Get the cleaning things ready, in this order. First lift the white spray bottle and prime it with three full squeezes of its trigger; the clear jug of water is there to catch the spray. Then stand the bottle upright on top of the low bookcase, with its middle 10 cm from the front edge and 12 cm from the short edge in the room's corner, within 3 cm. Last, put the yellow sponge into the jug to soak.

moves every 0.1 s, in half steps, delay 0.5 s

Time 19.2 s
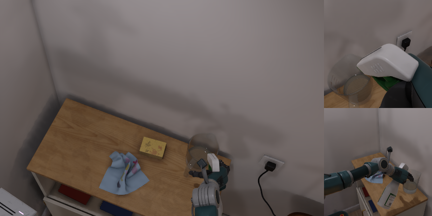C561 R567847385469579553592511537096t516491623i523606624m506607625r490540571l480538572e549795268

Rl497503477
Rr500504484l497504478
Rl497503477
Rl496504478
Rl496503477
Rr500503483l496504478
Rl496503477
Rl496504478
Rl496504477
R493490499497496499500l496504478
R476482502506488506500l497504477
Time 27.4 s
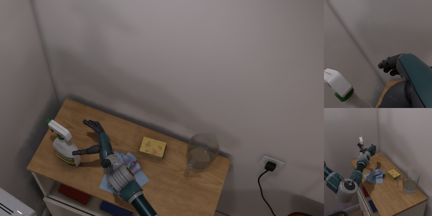C561 R455845410409530530526484595096t515488623i521606624m504607625r487607622l472604602e540833305

R546508509488502461500
R547510510488504463500
R545512511487504464500
R547512510486502462500
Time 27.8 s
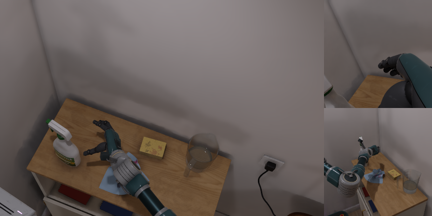C561 R466847411424559527524486596096t515488623i521606624m504607625r487607622l472604602e545819307

R547512510488502461500
R548514512488504461500
R545516511488504463500
R544518512488504463500
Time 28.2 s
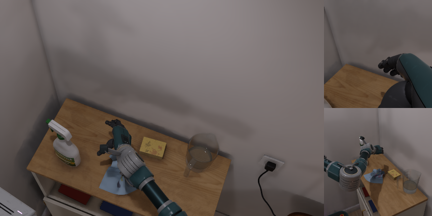C561 R477850412444580523522488597096t515488623i521606624m504607625r487607622l472604602e547811310

R541518512488504461500
R541520512488502461500
R538520511488502461500
R535522510488504461500
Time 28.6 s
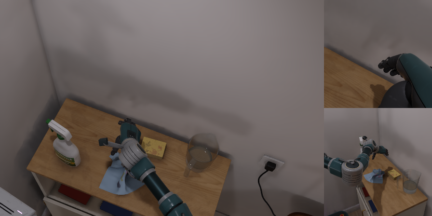C561 R489854415469594515521491597096t515488623i521606624m504607625r487607622l472604602e546806315

R531520510488504463500
R528522509488504463500
R524524507488504461500
R520524507488502461500
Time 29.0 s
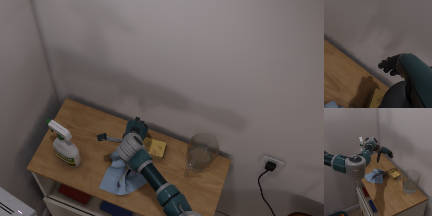C561 R499858417492599508522494597096t515488623i521606624m504607625r487607622l472604602e544804321

R515524506488502463500
R509524504488504463500
R504526503488504461500
R499522503488502466500
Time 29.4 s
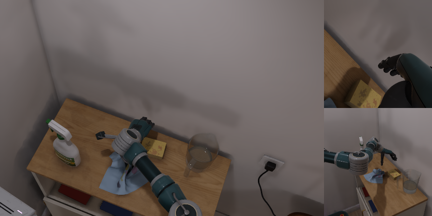C561 R508863419520598499523497597096t515488623i521606624m504607625r487607622l472604602e540803329

R498512501493500479500
hold
hold
hold
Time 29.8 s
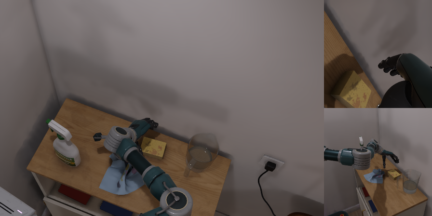C561 R514868421548587489525499597096t515488623i521606624m504607625r487607622l472604602e534804338

R496500500
R496500500i499500500m500498500
Ri498500500m499480499r500492501l500498501
Ri496500500m500456486r501459495l502476507
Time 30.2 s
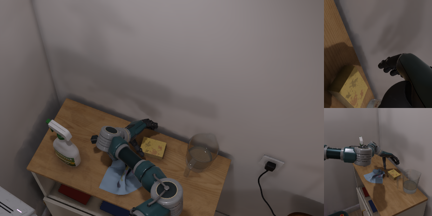C561 R515871421562577484525500597096t515488623i521606624m504607625r487607622l472604602e529805344

Ri495499500m501445462r502436468l505446496
Rm502459456r502447448l507439468
Rm502482468r502475455l505461455
Ri499500500m501496487r501496478l501489463
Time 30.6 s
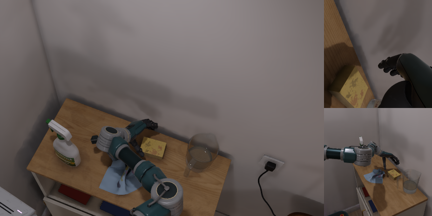C561 R515871421562577484525500597096t515488623i521606624m504607625r487607622l472604602e529805344

Rm501499493l500500486
Rt500503501r500501495l500501494
R498518501498500492500t500507501i500496501
R497546504496500480500
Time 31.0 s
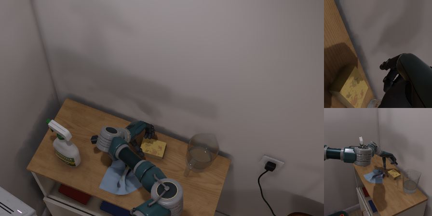C561 R515871421562577484525500597074t515488623i516606624m505548591r489543592l477550598e529805344

R496564505493500472500i500496501r500500499e456526536
R495564503494498473500t500503501i500495502e450518542
R497554502496498480500t500500501i500497500e455520534
R497550499497500486500i500498500e467526519
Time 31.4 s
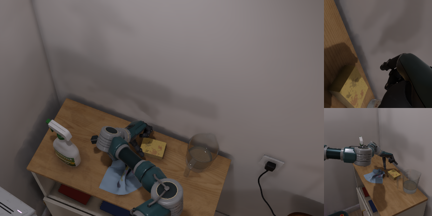C561 R515871421562577484525500597071t515488623i515605624m507544575r490540570l479538562e529805344

R498536497497500490500t500500499
hold
Rt500500499
hold
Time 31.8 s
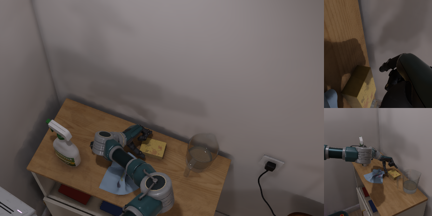C561 R515881422572566481525500597062t515495624i515601625m507543575r490540566l478539560e521810351

Rt500501500i500499500
Rt500507500i500493500
Rt500513500i500488500
Rt500513500i500488500
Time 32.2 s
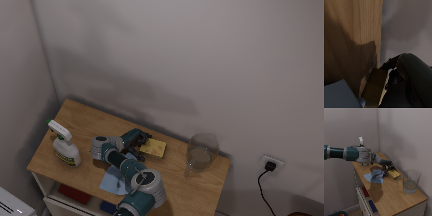C561 R515890422579559480525500597060t515496625i515598625m507543575r490540566l478539560e515814354

Rt500512500i500488500
Rt500503500i500497500
Rt500507500i500493500m500500497r500500497l501500498
R497482499t500508500i500493500
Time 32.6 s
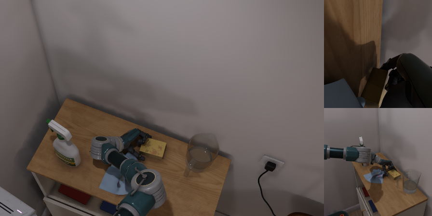C561 R515889422578559480525500597054t515500624i515593626m507543575r490540566l478539560e516814354

R497456499m500500497r500500497l501500497
R498426497504502507500t500507499i500493499m500500497r500500497l501500497
R498404492509504516500t500507499i500493499m500500497r500500497
R498420492508504514500t500507499i500493499m500500497r500500497l500500498
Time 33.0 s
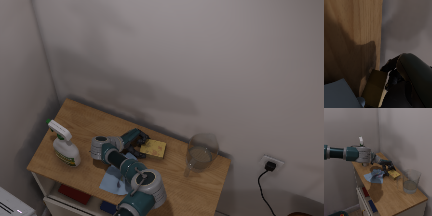C561 R515889422578559480525500597039t515510624i515584625m507543575r490540566l478539560e516813354

R497462495t501507500i501493500m500500497r500500497l500500498
R496494497t501507500i501493500m500500497l500501498
Rt501507500i501493500m500500497r500501498
Rm500501498l500501499
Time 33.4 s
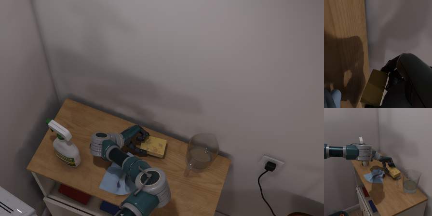C561 R515879422576562481525499597032t515514624i515579625m507544570r490540562l479539556e519808353

Rt500505499i500495499m500501500r500502499
Rt500504500m500500502r500501501l500500501
R499498498t500503500i500497500m500500503r500500502
Rt500503500m500499503r500499503l500500502
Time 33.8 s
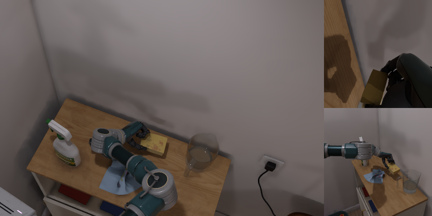C561 R515871421573566481526498596029t515517624i515577625m507544566r490540559l479540554e523802350

R499498498t500503500i500498500m500500503r500499503l501500502
R499498498501500502500m500500503l501499503
Rt500503500r500500502
Rm500500502
R498470492503502505500r500500501l500500501
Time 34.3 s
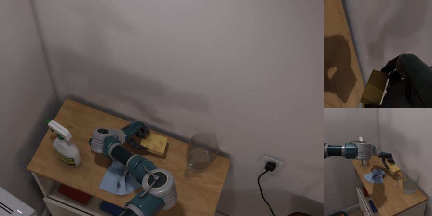C561 R515871421573566481527498596029t515516625i515577625m507544567r490541559l478540554e523802350

R500426484507504517500t500506499i500495499
R508396473512508525500i500494499m500500499r500500499l500500499
R515392466514508529500t500507499m500500498
R524396466513508532500r500501498l500501498
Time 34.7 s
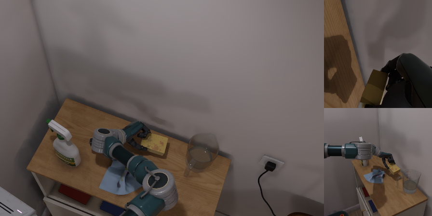C561 R516871421572566481527498596031t515515625i515579626m507544571r490540563l479539557e524802350

R532400466513508532500t500505500i501495500
R543410467513510532500t500504500i501496500
R553422468514510533500t500503500r499500501l500500501
R563436474514508533500i500497500m500500501
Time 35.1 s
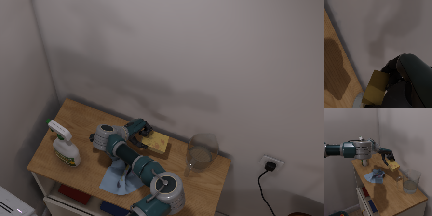C561 R516859418565574483530497595030t515516624i514578625m507544572r490540563l479539557e530795344

R572448481516508532500t500503500
R580462487516510532500m500500502r500499501l501499501
R586474493514510533500t500503500r500499501
R587488500514508533500
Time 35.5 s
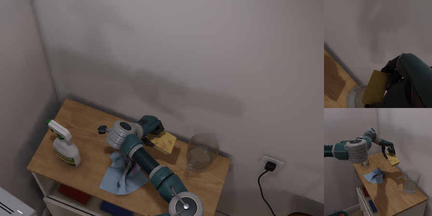C561 R522839411545589488537495593030t515516625i515578625m507544570r491541562l479540556e541786327

R588498506516508532500t501505500i501495500
R583504509516510532500t501506499m500500499
R575510511516510532500i501494499r500501499l500501499
R560516513516508532500t500505499i500495499m500500498
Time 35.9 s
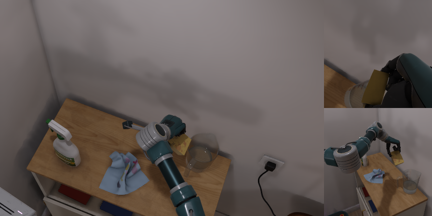C561 R537828407521598496544495590031t515515625i515579625m507544571r490541563l479540557e548786310

R544518510516508532500t500504500m500500499
R526514506513508523500t500503500i500497500
Rm500500501r500500501
Rl500499501
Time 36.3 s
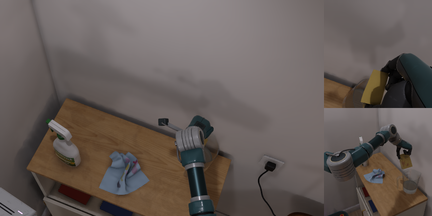C561 R555827409496600505551498586031t515515625i515579626m507544572r490540563l479539557e550789302

R495498498500500500500
Rt500505500i500495500
Rm500500499r500500499l501500499
R496522497t500506499i501494499
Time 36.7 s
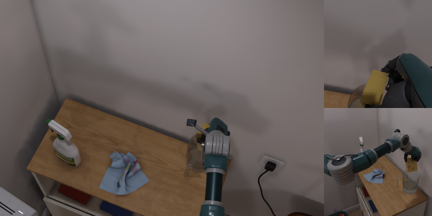C561 R565831412474595516556501583030t515515625i515578625m507544570r490541563l479540557e550793301

R496558497t500505499i501495499
R498582497t500504500i501496500
R501582497t500503500i500497500m500500501
R504574495r500500501l500500501
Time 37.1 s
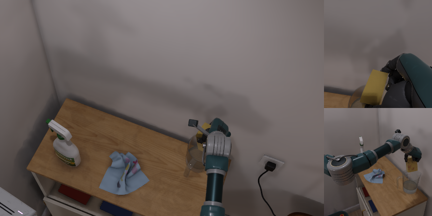C561 R565831412474595517556501583031t515515625i515579625m507544571r490541563l478539558e550793301

R504568495
R503562496
R499556498m500500501
R498538497t500503500i500497500r500500501
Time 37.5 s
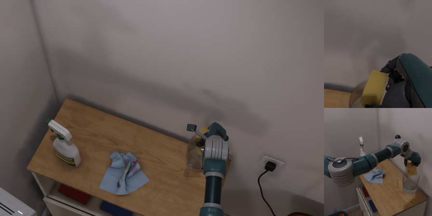C561 R565841412474595517556501583030t515516624i515578625m507544570r490541563l479539557e550796300

R496516497l500500501
hold
Rt501505499i501495499
Rt501508499i501493499m500500499r500500499l500500499
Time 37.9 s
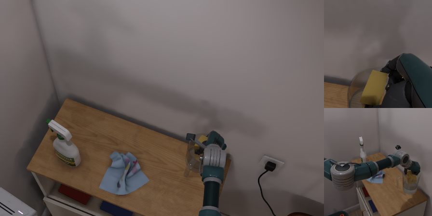C561 R566857411473595517556501583031t515515625i515579625m507544571r490541563l479539557e550801301

R497498499t501510499i501491499m500500497r500500497l501500497
Rt501508499r500500498l501500498
Rt500505500i500495500
Rt500497500i500502500m500500502r500500502l500500501
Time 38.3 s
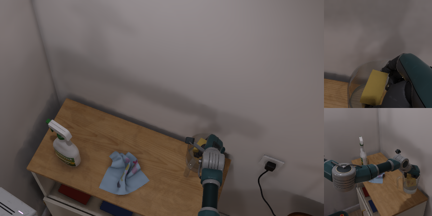C561 R566862411474595517556501583032t515515625i514579626m507544572r490541564l479539558e550803301

Rt500491500i500509500m500500505l500500503
Rt500490500i500509500r500500502
Rt500492500i500508500r500500502
Rl500500501
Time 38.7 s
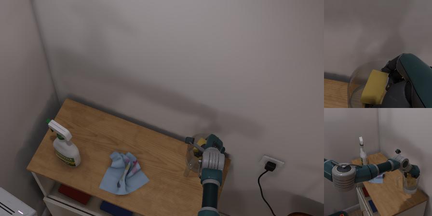C561 R566862411474595517556501583028t515518624i515576625m507544569r490541562l479539556e550803301

Rt500499500i500501500
hold
R496486497
R496466497i500499500
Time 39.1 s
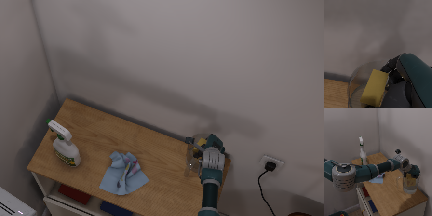C561 R566862411474595517556501583040t515509625i515585625m507544573r490541564l479539558e550803301

R496444497
R497428499e503472501
R496412500
R496400500
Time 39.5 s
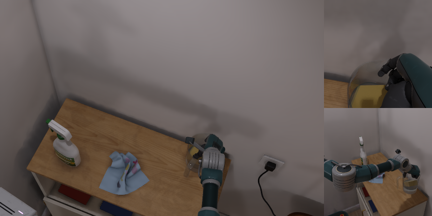C561 R566862411474595517556501583045t515506625i515588625m507544574r490541565l479539559e550803301

R496396497
R496400497
R496428497
R496466500
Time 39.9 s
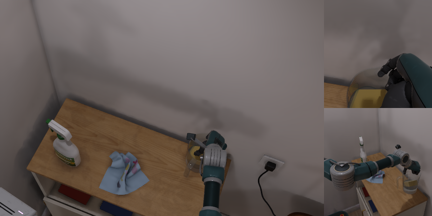C561 R566854411474595517556501583044t515506625i515588625m507544574r490541565l479539559e550799300

R497492499
hold
hold
hold
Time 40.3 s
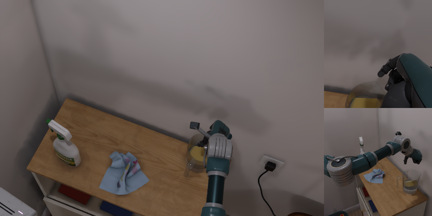C561 R566831411474595517557500582044t515506625i515587625m507544574r490541565l479539559e551793300

hold
hold
hold
hold
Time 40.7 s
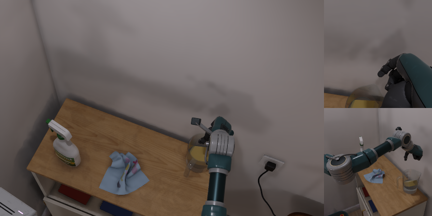C561 R566827411474595517556501583044t515506625i515587625m507544574r490541565l479539559e550792301

hold
hold
hold
hold
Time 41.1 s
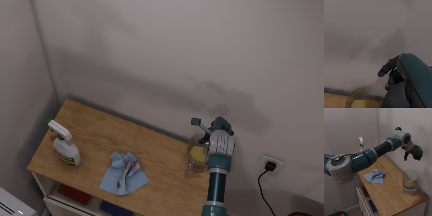C561 R566827411474595517556501583044t515506625i515587625m507544574r490541565l479539559e550792301

hold
hold
hold
hold
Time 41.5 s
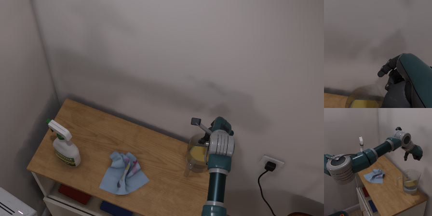C561 R566827411474595517556501583044t515506625i515587625m507544574r490541565l479539559e550792301

done
